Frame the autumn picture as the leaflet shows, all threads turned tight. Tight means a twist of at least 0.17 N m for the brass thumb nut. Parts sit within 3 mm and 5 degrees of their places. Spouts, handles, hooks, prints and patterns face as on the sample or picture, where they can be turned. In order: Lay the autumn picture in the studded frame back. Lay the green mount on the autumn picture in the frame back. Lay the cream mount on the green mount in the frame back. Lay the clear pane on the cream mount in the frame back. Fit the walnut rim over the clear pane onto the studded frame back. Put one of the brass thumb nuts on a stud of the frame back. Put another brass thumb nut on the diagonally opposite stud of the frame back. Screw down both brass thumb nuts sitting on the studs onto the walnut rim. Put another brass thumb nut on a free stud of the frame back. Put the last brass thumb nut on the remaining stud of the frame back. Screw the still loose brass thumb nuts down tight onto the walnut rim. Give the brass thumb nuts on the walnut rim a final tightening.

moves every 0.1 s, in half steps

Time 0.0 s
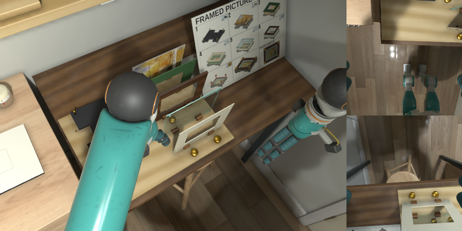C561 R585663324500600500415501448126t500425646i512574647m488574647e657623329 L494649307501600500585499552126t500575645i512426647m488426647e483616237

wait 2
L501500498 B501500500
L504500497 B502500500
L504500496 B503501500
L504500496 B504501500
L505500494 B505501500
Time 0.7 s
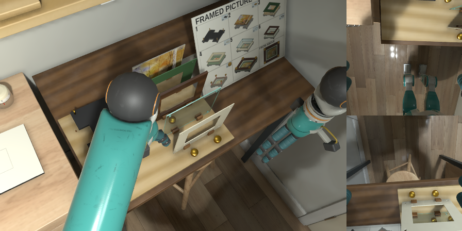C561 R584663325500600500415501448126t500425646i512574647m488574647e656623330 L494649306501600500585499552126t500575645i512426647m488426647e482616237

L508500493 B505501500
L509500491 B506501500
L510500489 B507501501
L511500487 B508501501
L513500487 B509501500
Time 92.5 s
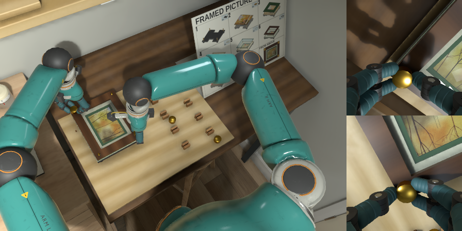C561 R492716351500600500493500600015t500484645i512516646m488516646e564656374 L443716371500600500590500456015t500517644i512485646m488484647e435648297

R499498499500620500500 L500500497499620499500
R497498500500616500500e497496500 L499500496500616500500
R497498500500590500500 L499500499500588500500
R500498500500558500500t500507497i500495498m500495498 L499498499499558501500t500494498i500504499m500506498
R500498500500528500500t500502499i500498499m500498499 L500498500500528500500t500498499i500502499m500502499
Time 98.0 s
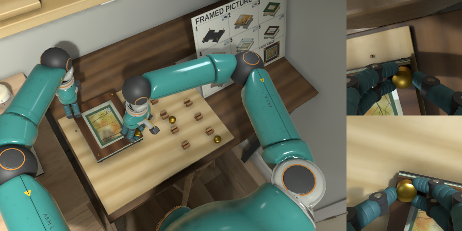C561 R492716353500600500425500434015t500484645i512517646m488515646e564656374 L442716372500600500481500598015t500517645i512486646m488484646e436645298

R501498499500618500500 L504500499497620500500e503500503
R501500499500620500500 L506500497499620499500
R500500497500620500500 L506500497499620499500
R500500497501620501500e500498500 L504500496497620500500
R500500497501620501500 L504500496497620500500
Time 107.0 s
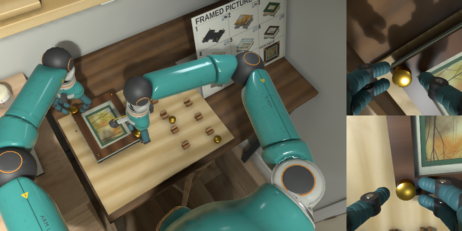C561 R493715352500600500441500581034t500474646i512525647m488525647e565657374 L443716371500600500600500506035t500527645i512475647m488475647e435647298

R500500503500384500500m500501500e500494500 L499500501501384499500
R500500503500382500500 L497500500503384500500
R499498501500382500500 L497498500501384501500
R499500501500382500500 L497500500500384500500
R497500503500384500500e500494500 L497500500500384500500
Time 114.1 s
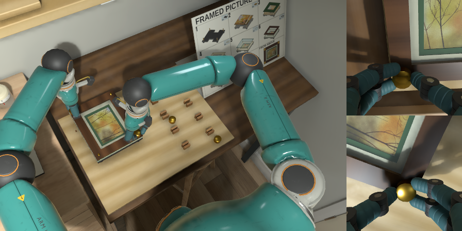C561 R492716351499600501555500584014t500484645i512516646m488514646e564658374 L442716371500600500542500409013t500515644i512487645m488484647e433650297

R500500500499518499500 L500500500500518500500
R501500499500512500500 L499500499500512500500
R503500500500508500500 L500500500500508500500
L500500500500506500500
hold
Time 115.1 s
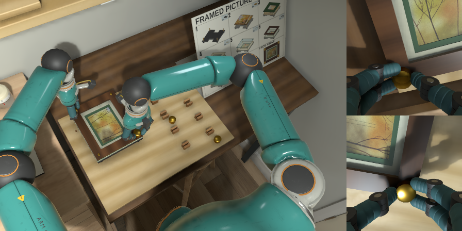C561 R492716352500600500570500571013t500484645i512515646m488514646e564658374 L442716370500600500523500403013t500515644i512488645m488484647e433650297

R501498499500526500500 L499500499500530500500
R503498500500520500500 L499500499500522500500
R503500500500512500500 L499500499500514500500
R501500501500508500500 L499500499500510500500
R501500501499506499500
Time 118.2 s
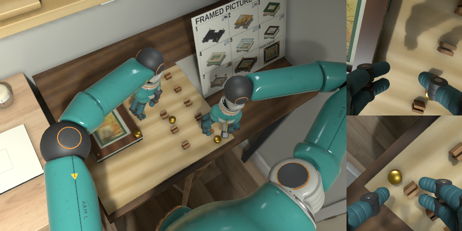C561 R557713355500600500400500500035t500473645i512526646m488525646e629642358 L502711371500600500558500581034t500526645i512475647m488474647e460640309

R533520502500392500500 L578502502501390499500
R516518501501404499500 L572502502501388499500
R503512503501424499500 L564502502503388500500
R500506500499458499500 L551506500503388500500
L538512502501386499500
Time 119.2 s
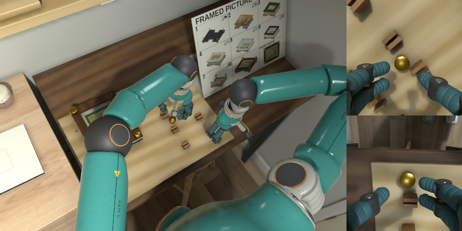C561 R560716355500600500421500439035t500473645i512526646m488525646e633641355 L522716371500600500400500510034t500526645i512475647m488474647e481639312

L500504500501392499500
L500502500501404499500e511484497
L500502500500428500500
L500500500500460500500
hold
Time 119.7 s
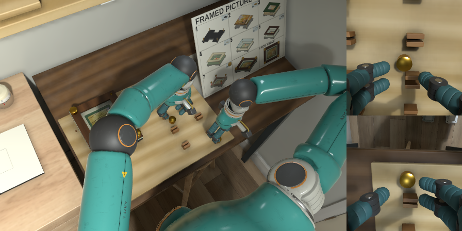C561 R560716355500600500421500439035t500473645i512526646m488525646e633641355 L522717371500600500415500448034t500526645i512475647m488474647e483636311

hold
hold
R500508500 L500508497
R499518499 L500520494
R499530499 L500530494
R500538497501500501500t500504500i500496500m500497500 L501536496t500496500i500504500m500505500
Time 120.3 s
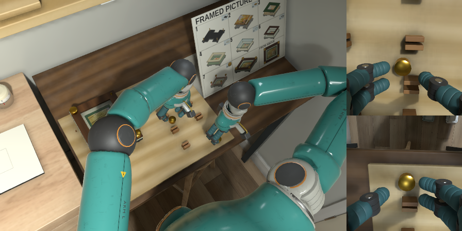C561 R560720355500600499421500439035t500473645i512526646m488525646e632643356 L522721370500600500415500448034t500526645i512475647m488474647e483638311

R499532499t500511500i500489500m500490500 L500532497t500495500
R499522499t500506498i500495499m500496499e494504506 L499524499t500493498i500506498m500506498
R500512500t500502500i500498500m500499500 L500514500t500497500i500503500m500503500
Rt500503500i500500501m500496500 Lt500496500i500504500m500505500
Rt500502501i500501501m500497501
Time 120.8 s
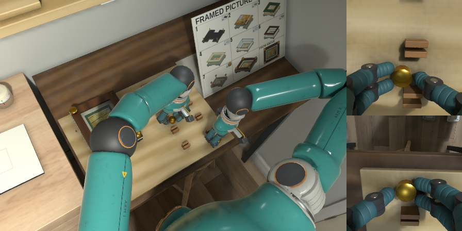C561 R560726354500600500421500439023t500480645i512520646m488520646e631644357 L522726370500600500415500448022t500520645i512480646m488480646e483641312

Rt500503501 Lt500496500i500504500m500505500
Rt500504499i500495499m500497499 Lt500497499m500503499
R500498500t500512495i500488496m500491496 L500498500t500487495i500509497m500511496
R500488500t500509496i500490497m500493497 L500488500t500479490i500516494m500517493
R500476500500498500500t500509496m500493498 L500474500t500479490i500516493m500517493
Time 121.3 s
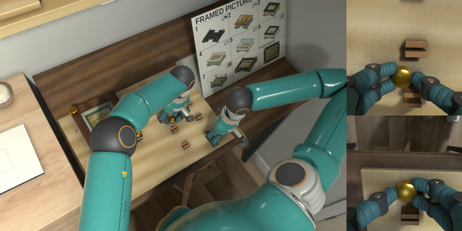C561 R560725354500600500421500439015t500484644i512517646m488516645e632644357 L522725370500600500415500448015t500516644i512484646m488484646e483640312

R497454500500484500500t500510496i500491497m500493498 L500452500t500481491i500515494
R490438501500470500500t500511495i500490496 L497432497t500483492i500514495m500516494
R463438514500458500500t500512495i500489496m500491497 L484422490i500513495
R432450525499450499500t500513495 L466426477t500483493m500515495
R404470534499446499500t500515494i500487495m500489496 L434454462t500484493
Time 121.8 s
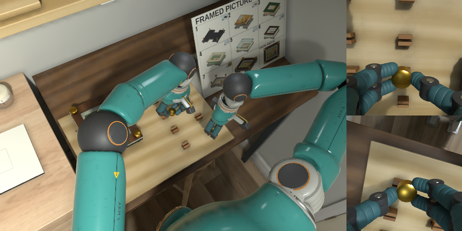C561 R552711357500600500442500418014t500485644i512517646m488515645e626643361 L519708368500600500415500448014t500515644i512485646m488484646e478628309

R391486538500446500500t500516493i500486495m500488496 L408480444500502500500i500512495
R387492539501446501500t500517493i500485495e389534553 L397496436i500512496m500514495
R388490541501446501500t500516493e387526542 L396496434t500485494i500511496
R390490539500448500500i500486495e390520531 L398498435m500513495
R390492539500448500500t500515494m500489496e388514521 L397498436t500486494
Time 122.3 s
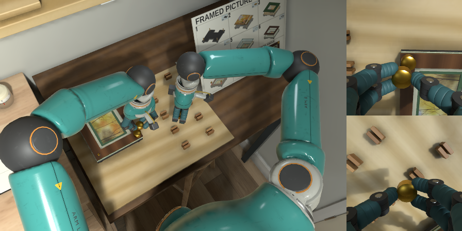C561 R522707368500600499489499401014t500485644i512517646m488515646e597652374 L492705351500600501414500449014t500515644i512485646m488484646e451615296

R390492539501448501500t500514494i500487495m500490496 L398498437i500510496
R390494539501446501500t500513494 L403500436497502500500t500487495m500512496
R391492541501446501500i500488496m500491497 L415496446i500510497
R391492541501448501500t500513495 L431498456i500509497
R391492541503448503500 L452500469
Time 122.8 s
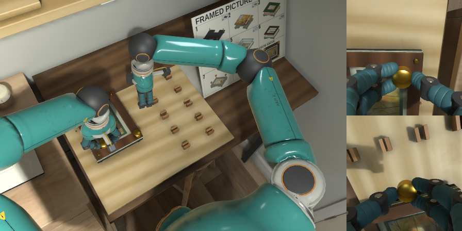C561 R492706378501600499538499407014t500485644i512517646m488515646e566654374 L468705336500600501414500450014t500516645i512485646m488484646e432611280

R392492539503446503500 L470500481t500488495m500511496
R408492535501446501500
R425494529501448501500t500512495i500489496m500492497 L497500497i500508497m500510496
R448496521503454503500 Lt500489495
R470498513503462503500t500511495
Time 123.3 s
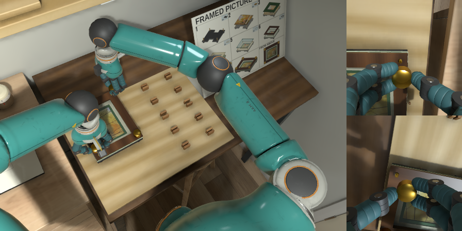C561 R469704386500600499576499436014t500485645i512517646m488515646e540652365 L464705334500600500414500450014t500516645i512485646m488484646e429611277

R487498507501478501500 L501498501
hold
Lt500487495i500509497m500511496
L500500500m500512496
Rt500513495i500488496 Lt500486495
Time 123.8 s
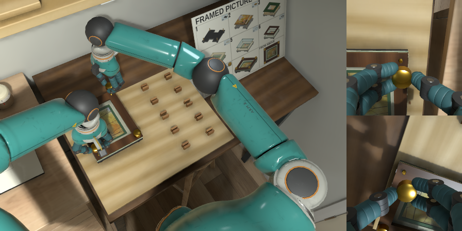C561 R467704387500600500582500443014t500484645i512517646m488515646e538652363 L464705334500600500414500450014t500516645i512485646m488484646e430611277

hold
R501504501 L500504500t500487495
R501512504 L501512501
R501524507 L503522500t500489495i500508497m500510496
R501536510 L504532499t500490496
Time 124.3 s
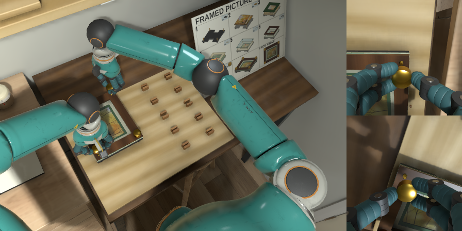C561 R468708388500600500582500443014t500484645i512517646m488515646e539653364 L464708334500600500414500450014t500516645i512485646m488484646e430612278

R503536508 L504534499i500507498
R501526504t500512495i500489496 L503528500m500509497
R501518501e501502501 L500520500
R500516500 L500516500
R500514500 L500514500
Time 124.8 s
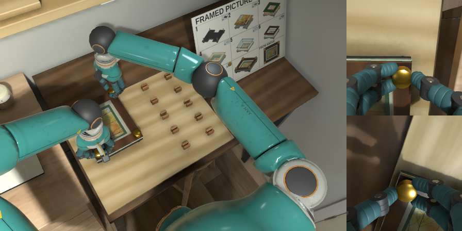C561 R468714389500600500582500443014t500484645i512517646m488515646e539656364 L465715334500600500414500450015t500516645i512484646m488484646e430615281

R500512500 L500510500
R500508500 L500506500
hold
hold
R500506500500518500500 L499504501500520500500
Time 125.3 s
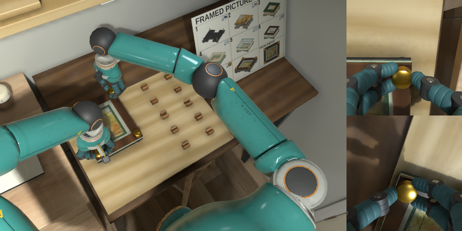C561 R468715389500600500581500442014t500485644i512517646m488514645e539657364 L465715334500600500413500451014t500516645i512485646m488484646e430616281

R500506500500544500500t500513495i500488496 L499504501500544500500
R500506503499576499500 L500502503497576500500
R500504503499604499500 L500502503497604500500
R503500503500616500500e503498503 L500502503497618500500e489520497
R503498503500618500500 L501504501499622501500
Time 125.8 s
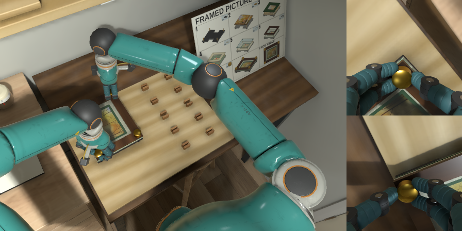C561 R468715389500600500511500401014t500485645i512517646m488515646e539658364 L465715334500600500405500532014t500516645i512485646m488484646e427620281

R503498503500620500500t500511495 L503502503499622501500
R501498501500620500500 L501502501499620499500
R503498500499618501500t500510496i500489496 L503502500499618499500e492518500
R503498500499620501500e503498503 L503502500499620501500
R503498500500618500500 L504502499499620501500
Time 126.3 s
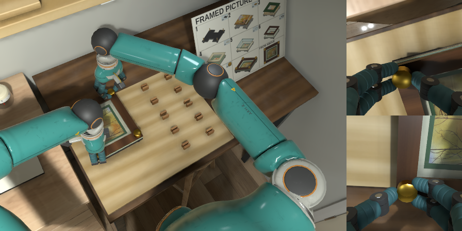C561 R469715389500600500416500446014t500485645i512517647m488515646e540659364 L465715335500600500487500599014t500516645i512485646m488484646e424625281

R500498500500618500500 L504504499497620500500
R503500500500618500500 L503504497497618500500
R501500499499620501500m500493498e501498504 L504502496499618501500
R500500500500620500500 L503502494500620500500
R500498500500618500500t500510496 L501502496497618500500e493514499
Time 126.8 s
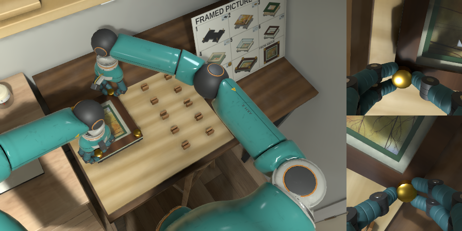C561 R469715389500600500414500551014t500484645i512517646m488515646e540659364 L466715334500600501583500555014t500516645i512485646m488485646e421630280

R500498500500618500500m500494498 L501504496497618500500
R500498500499618501500i500490496 L500504494497618500500e496508499
R499500501500618500500 L500502494497618500500
R499500501500620500500 L499502493497620500500
R499498501500620500500e499500499 L497504494497620500500
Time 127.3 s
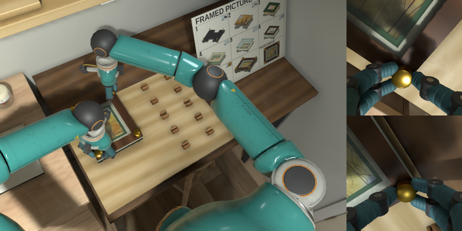C561 R469716388500600500506500600014t500484645i512516646m488514646e540661364 L466716334500600500587500451014t500516645i512485646m488484646e420633280

R500498503500620500500 L496504496497620500500t500491496m500508497
R500500503500620500500 L496502496499620501500i500506498e496510499
R499500504500620500500e496502499 L496502496499618501500
R499498504499620499500 L496502499497618500500t500490496i500507497
R499498504499614499500 L496502499497614500500t500489496i500509497m500510497
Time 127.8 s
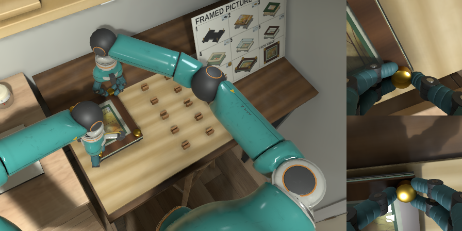C561 R468716388500600499592500539014t500484645i512516646m488514646e539661364 L466716334500600501495501400014t500515644i512485646m488484646e418636279

R500502503500588500500 L499504499497590500500t500488495i500509496m500511496
R499498501501558499500t500509497i500493498m500496499 L499502499499558501500t500491496i500507497m500509497
R499498501500528500500t500503499i500498499m500498499 L499502499499528501500t500497499i500502499m500503499
R500498500500504500500t500499500i500501500m500501500 L499502499500504500500t500501500i500499500m500499500
R501498501500484500500t500497500i500502500m500502500 L500500497500482500500t500502500i500498500m500498500
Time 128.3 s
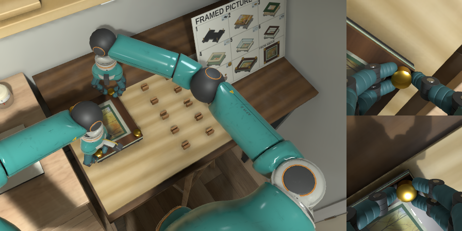C561 R468715388500600500600500507017t500483645i512518646m488516646e539662363 L465716334500600501462501408016t500516645i512483646m488482646e418638279

R503498500500464500500t500496500i500503500m500503500 L501500499500464500500t500504500i500497500m500497500e504490501
R501498499500430500500t500496500i500504500m500504500 L503500500500430500500t500505500i500496500m500496500
R501498499500398500500t500493500i500506500m500509500e504490504 L503498500500398500500t500508501i500492501m500493500
R501500499500384500500m500507500 L503498500501384499500i500492501e504488501
R503496500501380501500i500504500 L503496503503380500500t500505501i500495501m500497500
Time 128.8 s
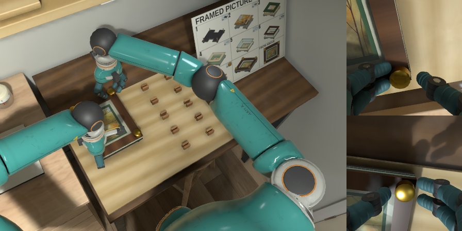C561 R469715389500600500564500577032t500475645i512524646m488524646e539661364 L466715333500600500540500408032t500524645i512475646m488475646e419635279

R503494500501380501500 L501494504503380500500m500499500
R503500500500380500500 L500500503500380500500e504490501
R501500501500380500500 L500498503500380500500
R501500501500382500500 L500498503503382500500e510482504
R503502500500382500500 L499500501503382500500
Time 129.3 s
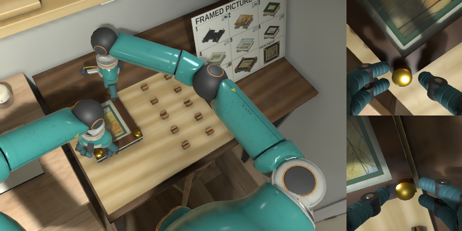C561 R469715389500600500460500591034t500474645i512525647m488525646e540660364 L466715334500600500600500496035t500526646i512474647m488474647e421632280

R501498501500382500500e501490501 L499498501503382500500
R500496503501380501500 L497498503503380500500
R499500504501380501500 L497500500500380500500
R500502503500380500500 L497500500500380500500e507484501
R499500501500380500500 L497500500503380500500
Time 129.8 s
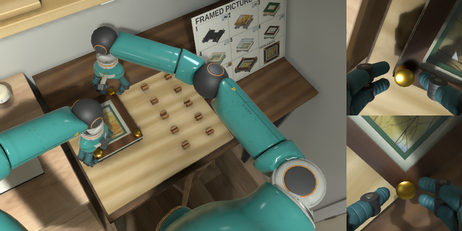C561 R469714389500600500400500504034t500474645i512525647m488525646e540659364 L465715335500600500548500588035t500526646i512474647m488474647e422628280

R499498501500380500500 L499500499503380500500e510480501
R497502500500382500500 L500502497501382499500
R496500501501380501500 L499498499501382499500
R497502500501380501500 L497502497500380500500e510482501
R499500499501380501500 L499500499501380501500
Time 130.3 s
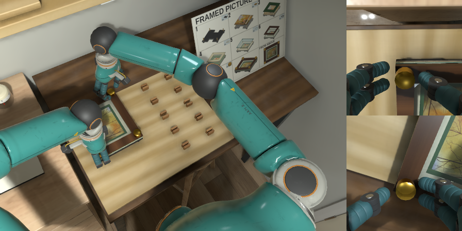C561 R468714389500600500452500412034t500474645i512525647m488525646e539658364 L465715334500600500442500582035t500526646i512474647m488474647e424624280

R499498499500382500500e499492501 L501500499501382501500
R499500499501382499500 L501500499501382499500e513480501
R497502500501380501500 L500500497501380499500
R497498500501380501500 L500498500503380500500
R501504499500386500500t500504500i500496500m500496500 L501504499500384500500t500495500i500505500m500504500e520478506
